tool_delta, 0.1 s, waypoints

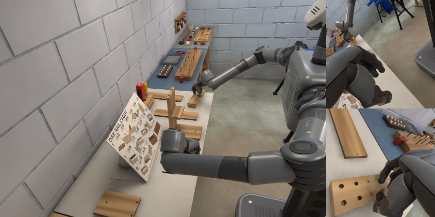R 179 832 1350, 0 100 0, -32 0 95, 7, tips 17 30 108, 25 63 109, 6 44 75, -13 40 67. L 55 660 582, 0 100 1, -48 0 -88, 42, tips 17 -18 123, 26 -76 124, 6 -76 124, -15 -76 121. Base. Camera 892, -5 57 82, 100 8 0

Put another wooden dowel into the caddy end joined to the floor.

R501499505500500499499t500500500i500500500m500500500r500500500 L500499500500500500501t500500500i500499500m500500499 B500500501
